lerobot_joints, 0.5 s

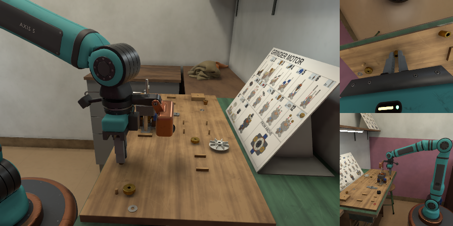R joints 4 -6 116 0 69 -16, 575 -33 41, 0 0 -100, -21 98 0, 11. Camera 807 -484 357, -22 90 -38, 97 25 2
{"j1.pos": 3.8, "j2.pos": -5.8, "j3.pos": 116.4, "j4.pos": 0.2, "j5.pos": 69.5, "j6.pos": -16.1, "grip.pos": 10}

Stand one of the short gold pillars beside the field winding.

{"j1.pos": 1.5, "j2.pos": -6.8, "j3.pos": 113.3, "j4.pos": 0.2, "j5.pos": 73.5, "j6.pos": -13.8, "grip.pos": 0}
